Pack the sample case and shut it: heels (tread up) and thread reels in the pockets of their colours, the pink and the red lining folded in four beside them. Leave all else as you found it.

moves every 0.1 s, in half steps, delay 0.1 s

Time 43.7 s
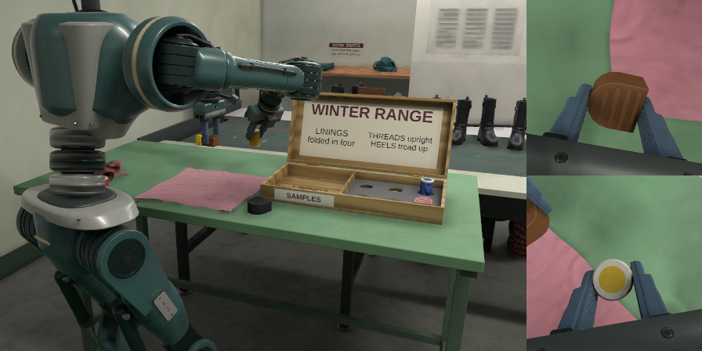C518 R493591629466581549582500557034e523535530 L457598635501600500449500414048e388513631

R501498497500500500500 L501496497501500502500 B479482477
B471476468
B466471462
B462468458
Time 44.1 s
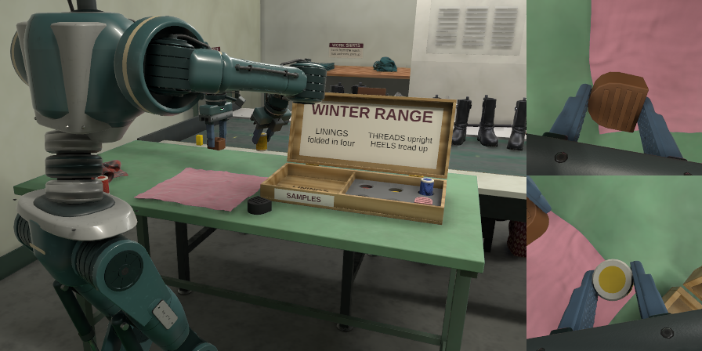C518 R502592610470581551586500551034e524535504 L466598619500600500443500418048e400513617

R499498498 B460467456
B461469457
B465472461
B470476467
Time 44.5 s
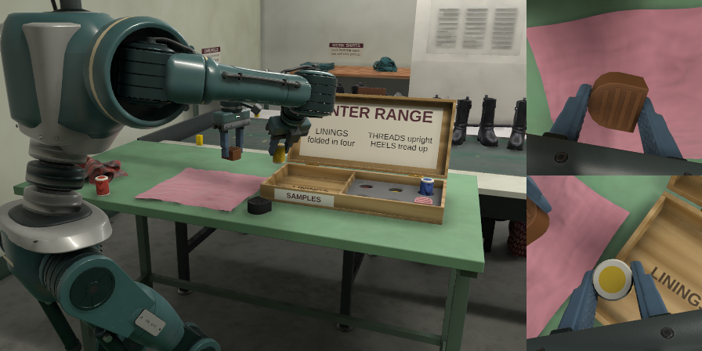C518 R513591579476581554591500541034e524535476 L478597592500600500434500425048e410513601

B477481474
B486487483
hold
B505496499
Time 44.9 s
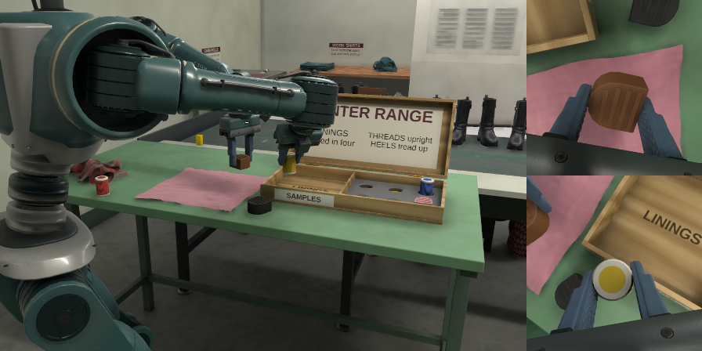C518 R518591557480581556594500533034e521535454 L485597572500600501428500431048e418513587

B516492500
B527484500
B536478500
B544472500
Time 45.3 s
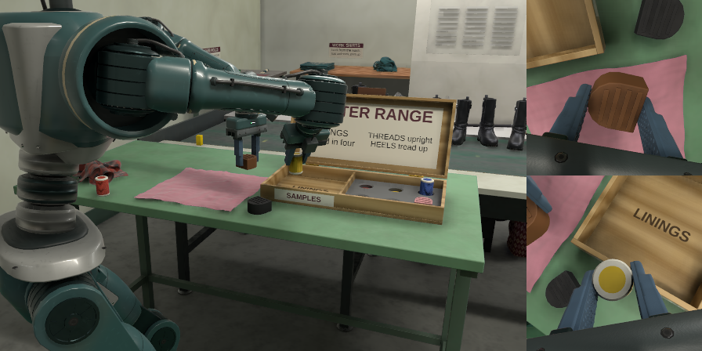C518 R527591558481581556594500533034e532535455 L494597574500600500428500431048e429513588

B551469499
B555467499
L503502501 B557466499
B557466499
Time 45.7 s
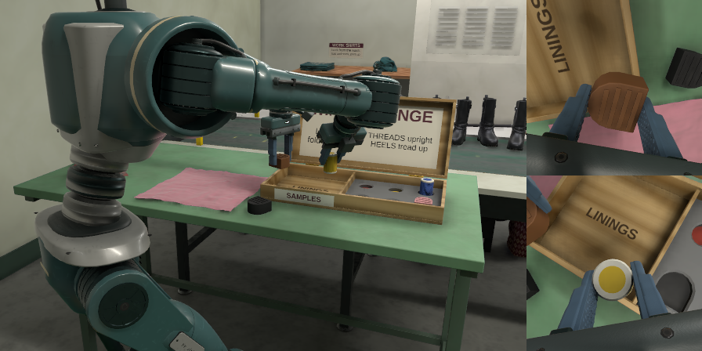C518 R549591560481581556594500533034e551535457 L516597576500600500428500431048e448513590

B554468499
B547471500
B540476500
B532481500
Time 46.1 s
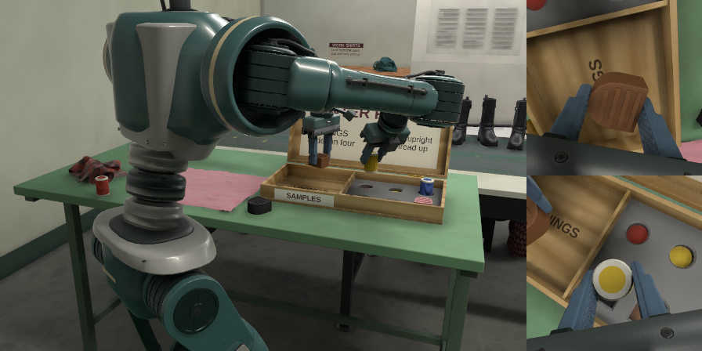C518 R578592563480581556594500533034e582535460 L545598579500600500428500431048e480513594

B521487500
B510494500
hold
hold
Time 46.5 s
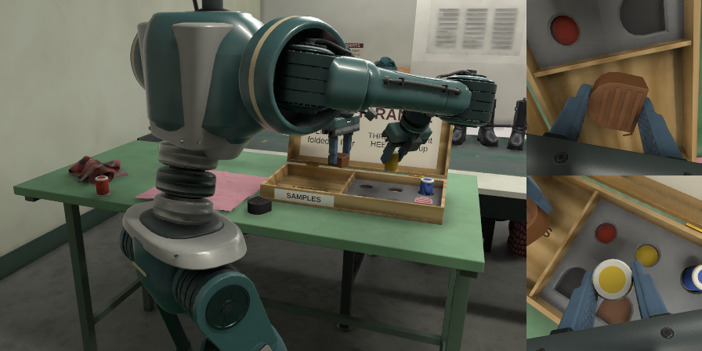C518 R587592564480581556594500533034e589535461 L554598580500600500428500431048e487513594

hold
hold
hold
hold
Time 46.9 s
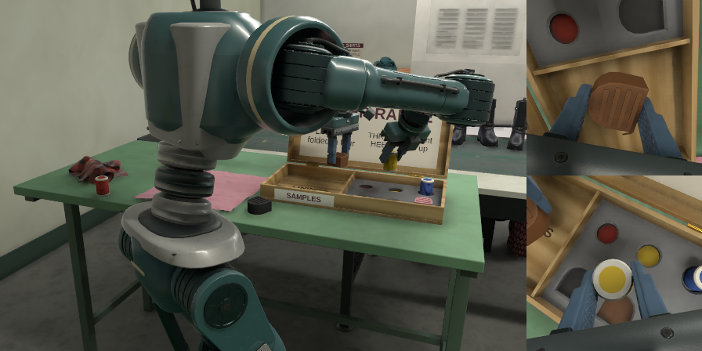C518 R587591564481581556594500533034e589535461 L553598580500600500428500431048e486513594

R503506505
R509514513
R515528526
R520536537
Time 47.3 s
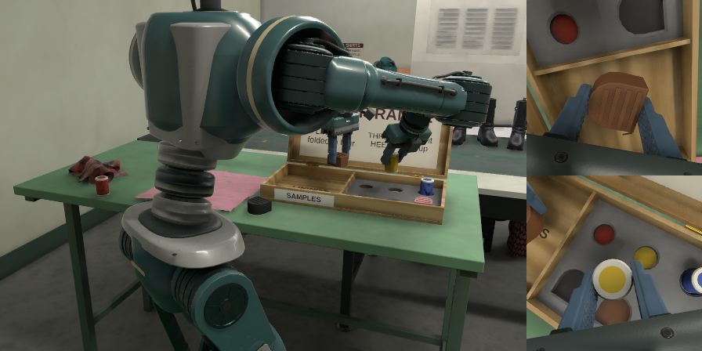C518 R588593566481581556594500533034e588536462 L554598580500600500428500431048e487513594

R523544542
R526546543
R523544538
R518540531
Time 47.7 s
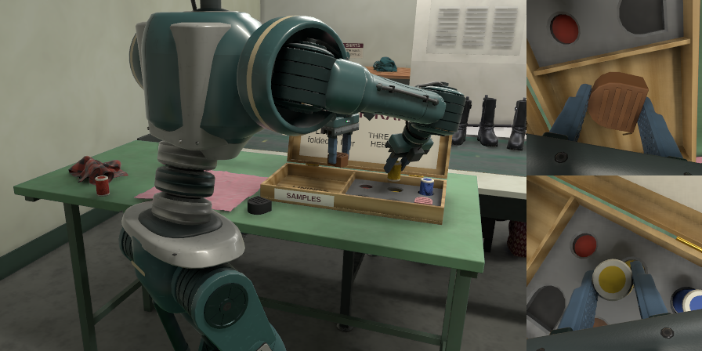C518 R594604576480581556594500533034e579543477 L554598580500600500428500431048e487513594

R512536518
R506532508500500500500
R502528503
R500524500
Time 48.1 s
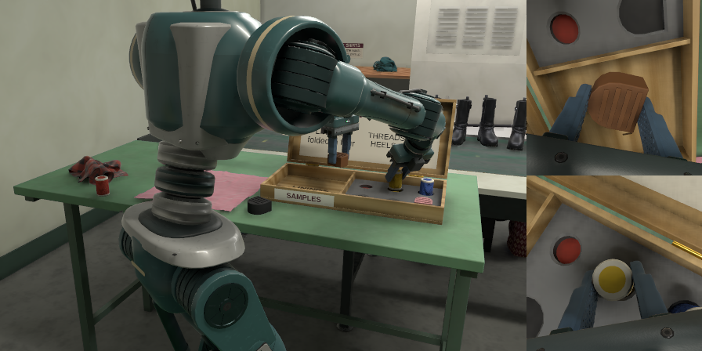C518 R595611578480581556594500533034e573547483 L554598580500600500428500431048e487513594

R500518500
R497516499498500501511
hold
hold
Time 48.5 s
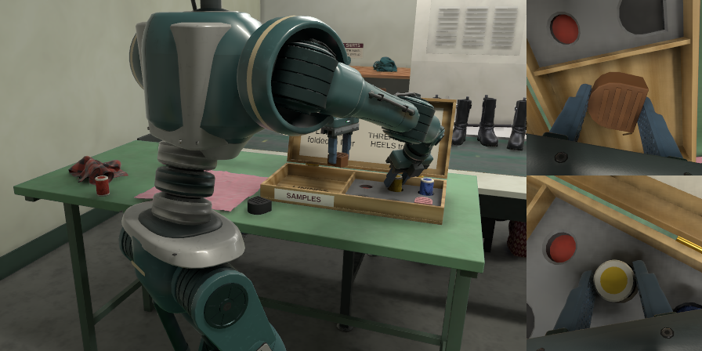C518 R595614578481581556594500533045e571549485 L554598580500600500428500431048e487513594

hold
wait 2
R502498499
R502490499
R500476500
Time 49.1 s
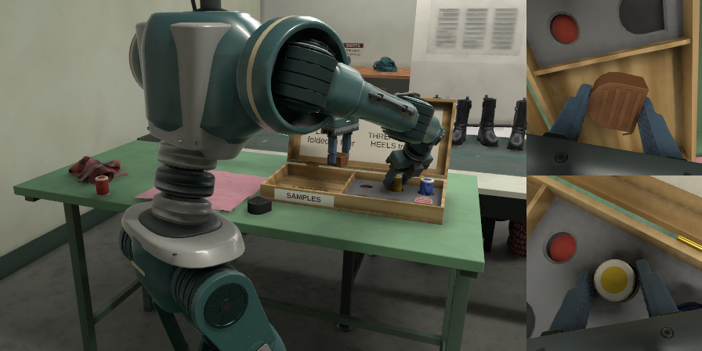C518 R596613578481581556594500533045e571548485 L554598580500600500428500431048e487513594

R498458494499498498500
R496444486499494498537
R490444463496486498500
R481454436491476497500
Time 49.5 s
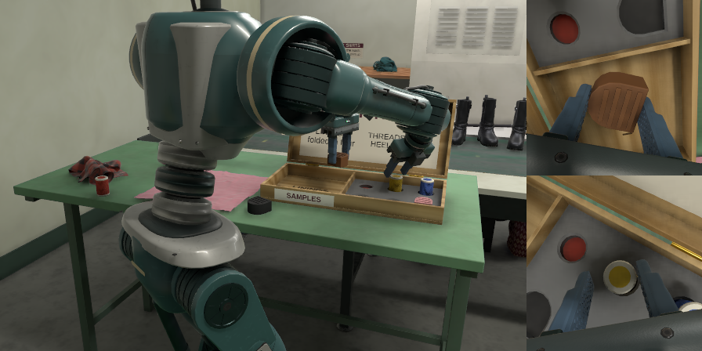C518 R594602575479582554593499537055e579543477 L554598580500600500428500431048e487513594

R473472405486464493500
R467484385483456492500
R464492373483452489500
R462494369482450488500 L502500499
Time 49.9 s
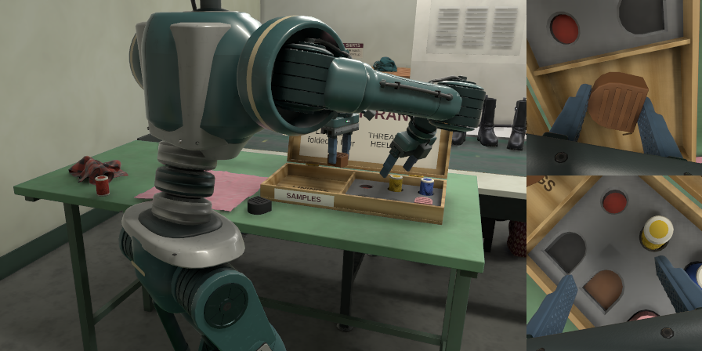C518 R588598556472588539581499559082e587538465 L554598580500600500428500431048e487513594

R462496369483450485500 L511500491500496500500
R465496370485450484500 L523502480500490500500
R466494369487448484500 L541506461500482500500
R467494371489448483500e509470422 L562508445500476500500
